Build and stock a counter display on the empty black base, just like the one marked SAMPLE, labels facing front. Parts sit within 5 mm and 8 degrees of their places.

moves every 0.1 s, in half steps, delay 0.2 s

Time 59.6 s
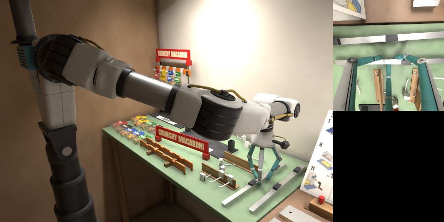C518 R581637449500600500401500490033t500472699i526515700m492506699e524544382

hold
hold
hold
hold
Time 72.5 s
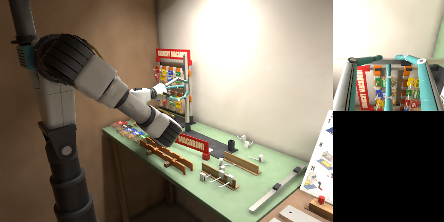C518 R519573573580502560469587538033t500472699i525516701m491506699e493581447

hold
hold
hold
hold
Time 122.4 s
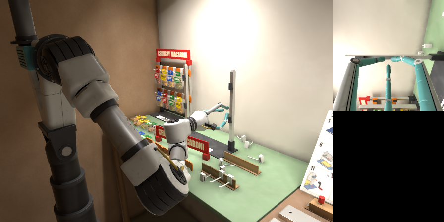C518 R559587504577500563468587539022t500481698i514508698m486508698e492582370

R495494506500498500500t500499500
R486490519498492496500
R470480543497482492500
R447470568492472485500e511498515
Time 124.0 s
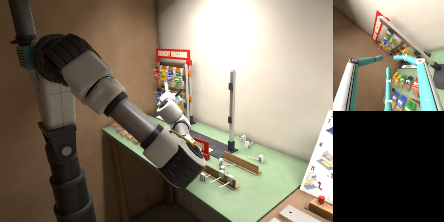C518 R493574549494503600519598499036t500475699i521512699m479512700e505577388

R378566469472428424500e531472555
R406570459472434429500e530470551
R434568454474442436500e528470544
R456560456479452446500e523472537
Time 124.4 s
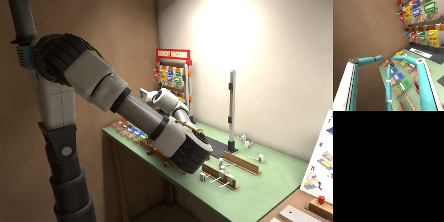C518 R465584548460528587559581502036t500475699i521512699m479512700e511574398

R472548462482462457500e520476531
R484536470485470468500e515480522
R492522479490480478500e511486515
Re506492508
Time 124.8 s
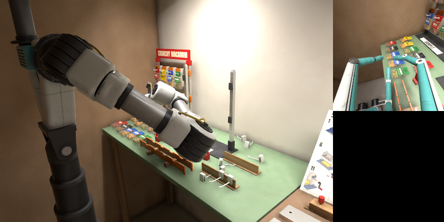C518 R455595540450551570579560513036t500475699i521512699m479512700e514570404

hold
R496500499497498497500
R497500500499500499500
hold
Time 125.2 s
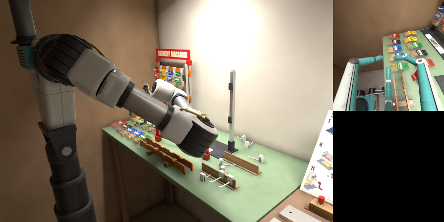C518 R455599536449559563583553518036t500475699i521512699m479512700e516568406

hold
R497498500
hold
hold
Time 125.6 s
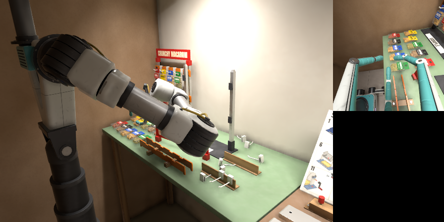C518 R455599536450559563583552517036t500475699i521512699m479512700e516568407

R496500499499498499500
R495508490497492492500
R497522479492482479500e508488509
R503538460484470464500e514478520
R517552442476460449500e520468531
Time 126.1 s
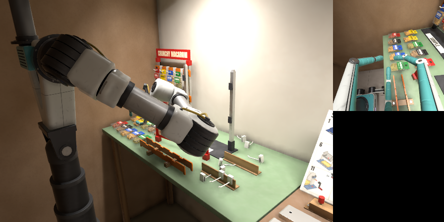C518 R455600536450560562584552518036t500475699i521512699m479512700e516568407

R535558424468450437500e525456541
R559556413462446428500e528448547
R582546405456444426500e528442549
R598530405453448426500e528440549
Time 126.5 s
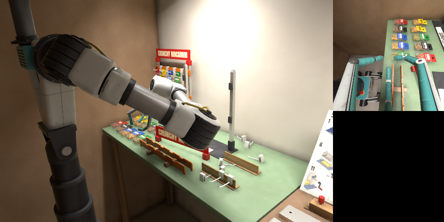C518 R457608527456577546589534530036t500475699i521512699m479512700e518564411

R604512413454454432500e525442547
R596496425458464441500e521448540
R578488443466474457500e514460529
R549488463477484472500
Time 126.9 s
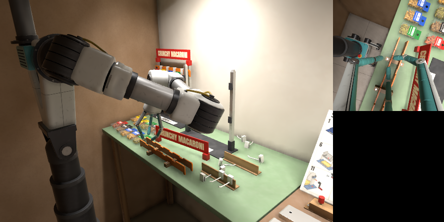C518 R473616511481597516586508551036t500475699i521512699m479512700e523555418

R524492482
hold
hold
R499498499
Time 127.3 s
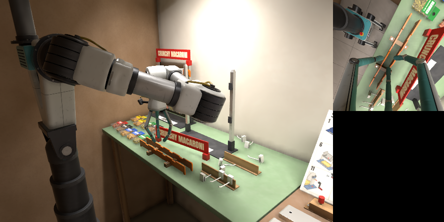C518 R484615502499600501580500560036t500475699i521512699m479512700e524550422

hold
hold
hold
hold
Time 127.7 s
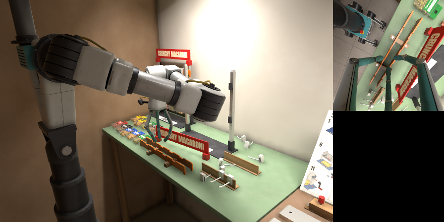C518 R485615502500600500580500561036t500475699i521512699m479512700e524550423

hold
hold
hold
hold
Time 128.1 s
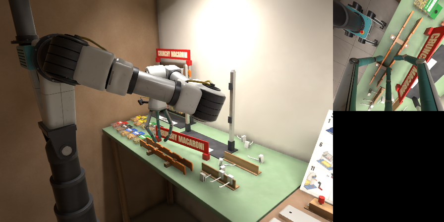C518 R485615502500600500580500561036t500475699i521512699m479512700e524550423

hold
hold
hold
hold
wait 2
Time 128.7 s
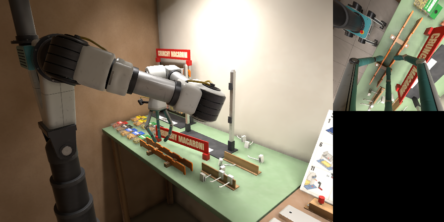C518 R485615502500600500580500561036t500475699i521512699m479512700e524550423

hold
hold
hold
hold
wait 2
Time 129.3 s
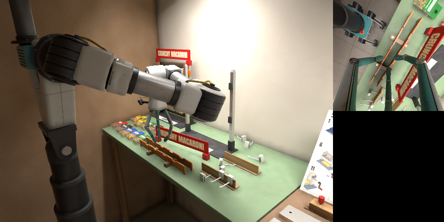C518 R485615502500600500580500561036t500475699i521512699m479512700e524550423

hold
hold
hold
hold
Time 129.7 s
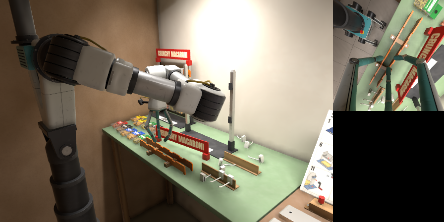C518 R485615502500600500580500561036t500475699i521512699m479512700e524550423

hold
hold
hold
hold
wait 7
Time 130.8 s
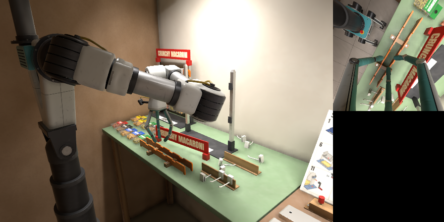C518 R485615502500600500580500561036t500475699i521512699m479512700e524550423

hold
hold
hold
hold
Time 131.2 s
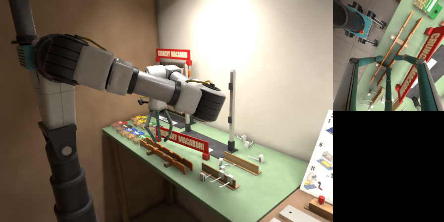C518 R485615502500600500580500561036t500475699i521512699m479512700e524550423

hold
hold
hold
hold
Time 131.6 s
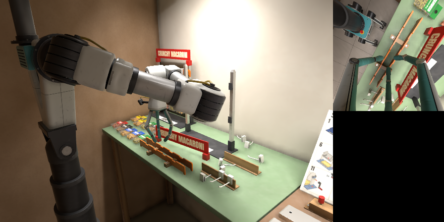C518 R485615502500600500580500561036t500475699i521512699m479512700e524550423

hold
hold
hold
hold
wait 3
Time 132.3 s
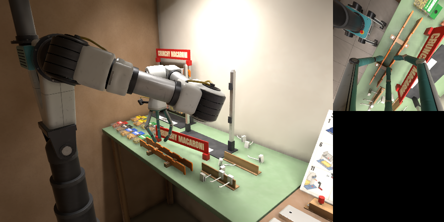C518 R485615502500600500580500561036t500475699i521512699m479512700e524550423

hold
hold
hold
hold
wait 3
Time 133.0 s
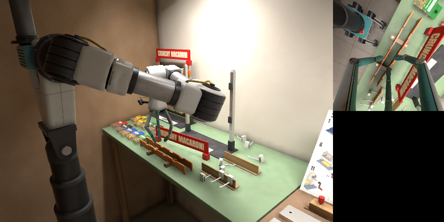C518 R485615502500600500580500561036t500475699i521512699m479512700e524550423

hold
hold
hold
hold
hold
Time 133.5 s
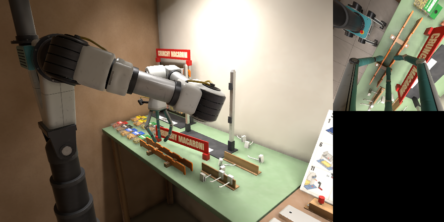C518 R485615502500600500580500561036t500475699i521512699m479512700e524550423

hold
hold
hold
hold
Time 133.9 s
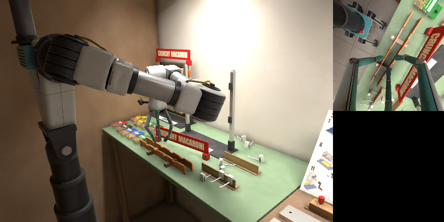C518 R485615502500600500580500561036t500475699i521512699m479512700e524550423

hold
hold
hold
hold
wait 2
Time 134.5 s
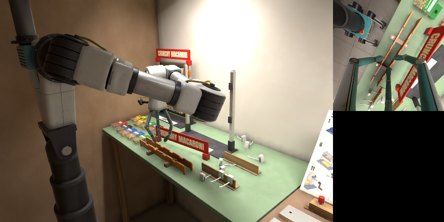C518 R485615502500600500580500561036t500475699i521512699m479512700e524550423

hold
hold
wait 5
R497500500
R497516500
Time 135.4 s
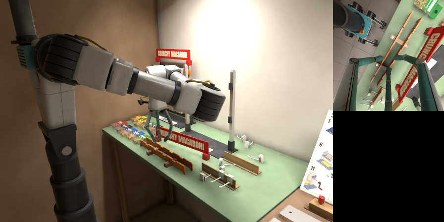C518 R485615502500600500580500561036t500475699i521512699m479512700e524550423

R497534500
R496552499
R496562499
R493562499
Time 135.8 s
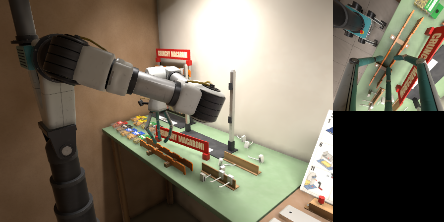C518 R485617502500600500580500561036t500475699i521512699m479512700e524551423

R494558497
R491546498
R493538496
hold
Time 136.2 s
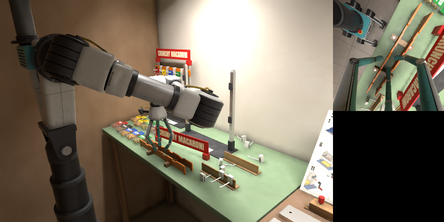C518 R484627502500600500580500561036t500475699i521512699m479512700e523555422

R496512499
hold
hold
hold
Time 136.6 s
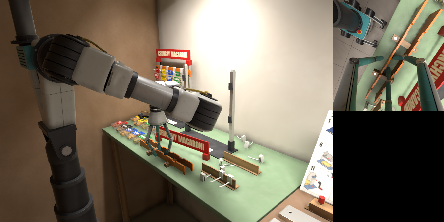C518 R484632501500600500580500561036t500475699i521512699m479512700e522557421

hold
hold
hold
hold
hold
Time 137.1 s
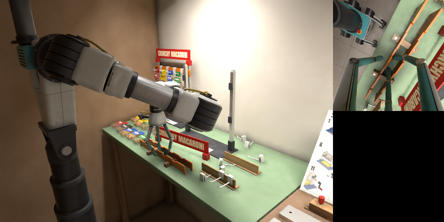C518 R484632501500600500580500561036t500475699i521512699m479512700e522557421

hold
hold
hold
hold
hold
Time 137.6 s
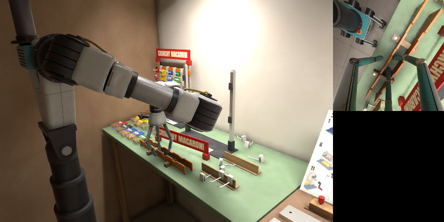C518 R484632501500600500580500561036t500475699i521512699m479512700e522557421

hold
hold
hold
hold
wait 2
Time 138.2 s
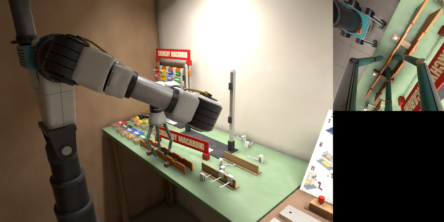C518 R484632501500600500580500561036t500475699i521512699m479512700e522557421

hold
hold
hold
hold
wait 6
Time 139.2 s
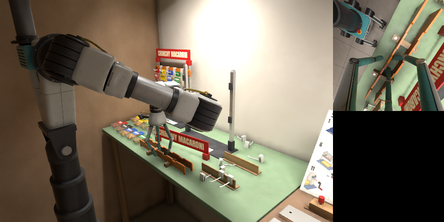C518 R484632501500600500580500561036t500475699i521512699m479512700e522557421

hold
hold
Rt500505500i496497500m504498500
Rt500505501i496497501m505497501
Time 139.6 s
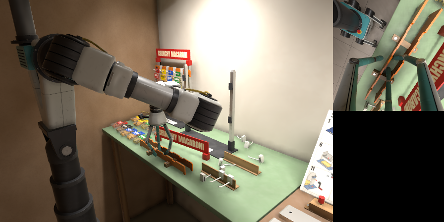C518 R484632501500600500580500561036t500475699i521512699m479512700e522557421

Rt500505501i495497501m505497501
Rt500506500i494497500m506497500
Rt500508499i493496499m507496499
Rt500508499i494497499
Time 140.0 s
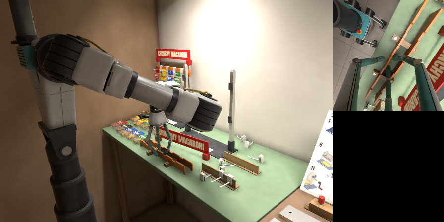C518 R484632501500600500580500561025t500481700i516509700m484509700e522557421

Rt500508499
Rt500508499
Rt500508498i499499500m501499500
Rt500510497i499497500m502497500
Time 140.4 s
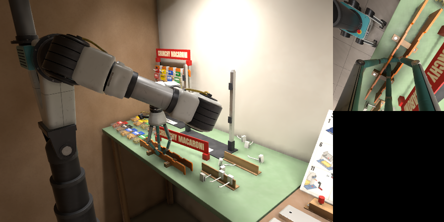C518 R484632501500600500580500561009t500491699i510507700m490507700e522557421

Rt500511496i498495500m502495499
Rt500511496i497493499m503493498
Rt500511496i497491498m504491498
Ri497490497m504489497
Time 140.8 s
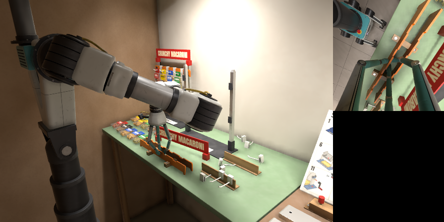C518 R484632501500600500580500561008t500494699i510508701m490508700e522557421

hold
hold
hold
R497500500
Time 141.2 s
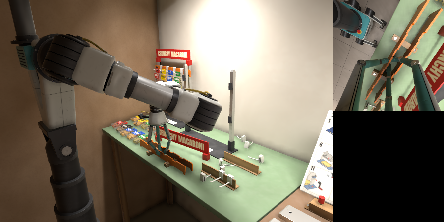C518 R484632501500600500580500561007t500494699i510506700m490506700e522557421

hold
hold
hold
hold
hold
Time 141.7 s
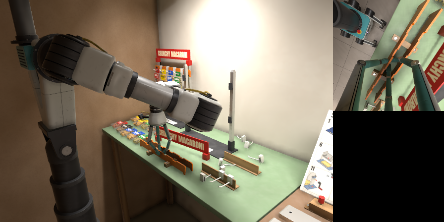C518 R484632501500600500580500561007t500494699i510506700m490506700e522557421

hold
hold
hold
hold
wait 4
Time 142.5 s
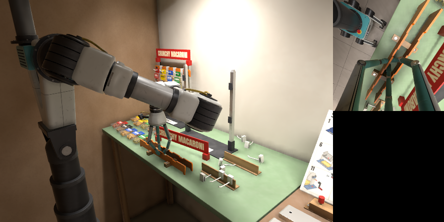C518 R484632501500600500580500561007t500494699i510506700m490506700e522557421

hold
hold
hold
hold
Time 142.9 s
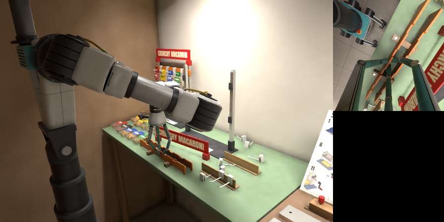C518 R484632501500600500580500561007t500494699i510506700m490506700e522557421

hold
hold
hold
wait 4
R499478501
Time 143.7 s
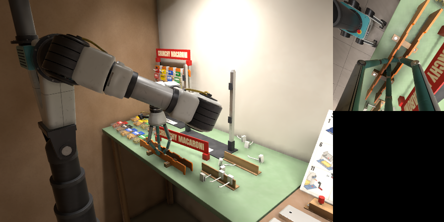C518 R484632501500600500580500561007t500494699i510506700m490506700e522557421

R499454501
R503428503
R507412507
R521402513500500497500
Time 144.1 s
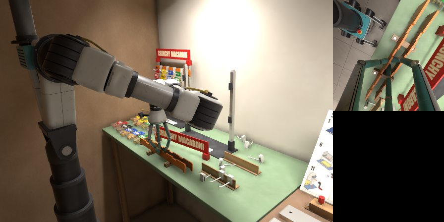C518 R484628501500600500580500561007t500493699i510506700m490506700e522556421

R534396522501500496500
R547398531503500494500
R560402540504500496500e515454516
R575408551504500496500
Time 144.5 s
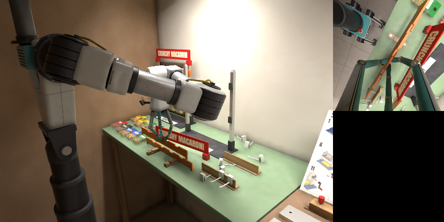C518 R488614504501600501580498561007t500493699i510506700m490506700e525549423

R588412560504500496500
R600416568
R608420575503500494500
R613428577503502494500
